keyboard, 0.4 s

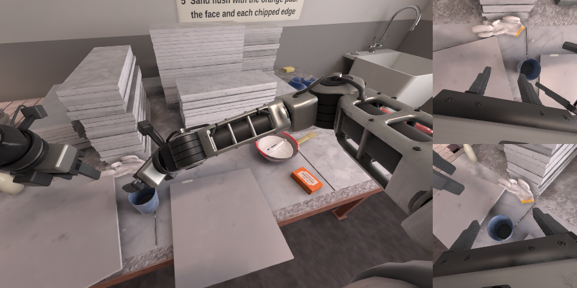R -200 364 276, -70 66 27, 36 0 93, 108. L -320 322 232, 0 94 34, 100 0 0, 55. Base. Head -15 44. Camera 1322, 0 69 72, 100 0 0

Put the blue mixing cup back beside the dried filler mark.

R> a26 f4 s15 q6 j1
